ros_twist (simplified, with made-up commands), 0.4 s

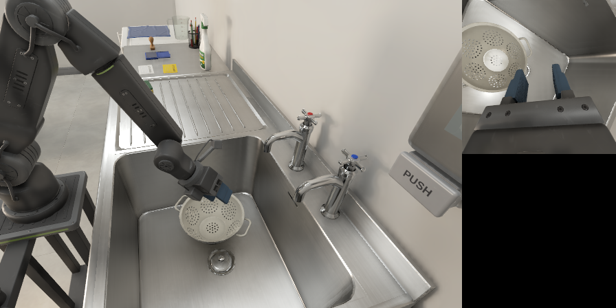R 438 -90 287, 63 -10 -77, 50 -71 49, 45. Camera 318 -528 803, 25 73 -64, 96 -29 4

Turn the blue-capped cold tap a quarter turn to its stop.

twist: {linear: {x: 0.130, y: -0.089, z: 0.150}, angular: {x: 0.36, y: -0.33, z: -0.54}}
gripper: {position: 0.045}
